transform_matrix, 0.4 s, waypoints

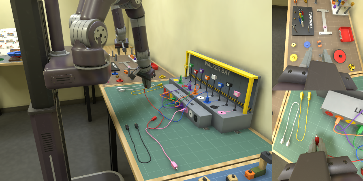R 382 103 91, 24 34 -91, 58 -80 -15, 12. L 346 559 187, 16 60 -78, 97 -23 3, 36. Base. Camera -2 -980 531, 26 89 -38, 96 -28 -1
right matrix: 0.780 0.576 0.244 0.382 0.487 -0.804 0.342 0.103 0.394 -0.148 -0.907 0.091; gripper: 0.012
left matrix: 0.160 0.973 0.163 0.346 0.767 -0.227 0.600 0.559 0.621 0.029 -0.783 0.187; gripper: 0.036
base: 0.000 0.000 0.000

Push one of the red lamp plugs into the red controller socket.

right matrix: 0.958 0.131 0.254 0.429 0.111 -0.990 0.092 0.118 0.263 -0.060 -0.963 0.066; gripper: 0.000
left matrix: 0.161 0.973 0.163 0.346 0.767 -0.227 0.600 0.559 0.621 0.029 -0.783 0.186
